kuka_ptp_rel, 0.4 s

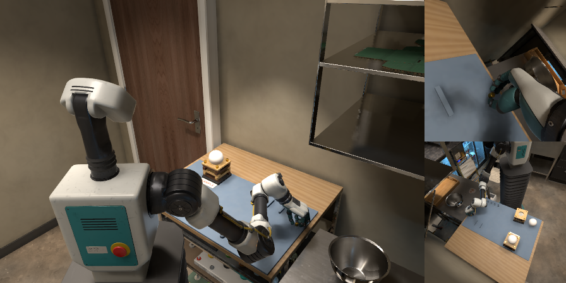R joints 8 37 80 -1 -92 93, 366 -587 28, 0 0 -100, -17 -99 0, 17, tips 15 31 124, 24 63 126, 6 63 126, -10 41 66, -22 39 60. Torso joints 443. Base. Camera -640 -304 983, 87 5 -48, 3 -100 -5

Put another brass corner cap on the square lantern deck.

PTP_REL {A1 -0.02, A2 -0.29, A3 -0.52, A4 -0.52, A5 0.66, A6 0.18}
GRIP(0.0)
SET_thumb({thumb_x -0.1, thumb_y 4.1, thumb_z 0.1})
SET_index({index_x 0.1, index_y -6.6, index_z 0.2})
SET_middle({middle_x 0.0, middle_y -6.4, middle_z 0.1})
